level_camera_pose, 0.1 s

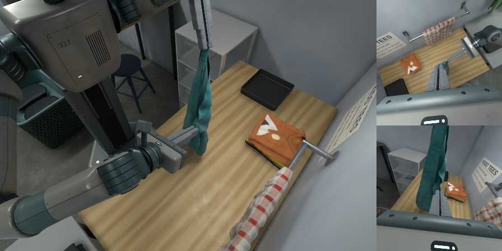R 11 512 338, 58 44 68, 79 -10 -60, 2. L 39 279 432, 19 90 -39, -88 -2 -48, 4. Base. Camera 1608, 0 82 57, 100 0 0
R503628334558544568579490440002 L510570358519590461412498452004 B500500500

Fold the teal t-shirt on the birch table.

R498624330559552562576489436000 L511570359520590461422490438006
